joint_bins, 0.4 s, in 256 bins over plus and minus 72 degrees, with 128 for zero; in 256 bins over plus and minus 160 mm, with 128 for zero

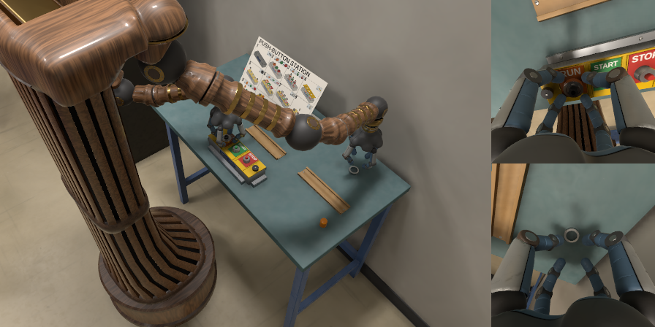R joints 56 61 -92 55 65 -72 23, 724 -563 86, 0 -1 -100, 94 -33 0, 56, tips 0 -38 179, 37 0 179, 0 37 179, -37 0 179. L joints -17 4 -32 103 2 -106 165, 408 -107 78, -1 0 -100, 45 -89 0, 52, tips 0 36 179, 36 0 179, 0 -36 179, -36 0 179. Torso joints 638. Base. Camera -389 -1063 1458, 43 45 -78, 73 -68 1

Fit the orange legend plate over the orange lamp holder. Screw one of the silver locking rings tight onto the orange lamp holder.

128 128 128 128 128 128 128 74 128 128 128 128 128 128 128 128 128 128 128 128 128 128 128 128 128 128 127 60 128 125 128 125 128 128 128 131 128 131 128 128 128 128 128 128
